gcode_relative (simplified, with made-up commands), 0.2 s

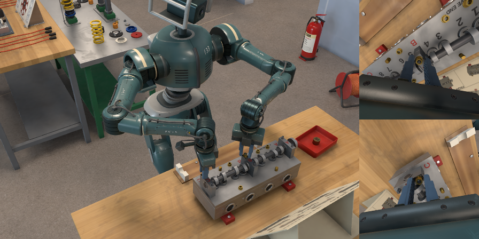R 493 -186 177, 0 0 -100, -95 31 0, 22. L 493 2 177, 0 0 -100, 74 67 0, 22. Base. Camera 1218 -687 1162, -67 37 -64, 50 87 -2

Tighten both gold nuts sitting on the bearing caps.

T1 G91 G1 X-0.1 Y-0.2 Z0.1 A-0.1 B0.0 C22.6 S22.0
T2 G91 G1 X0.0 Y0.0 Z0.0 A0.0 B0.0 C22.9 S22.0
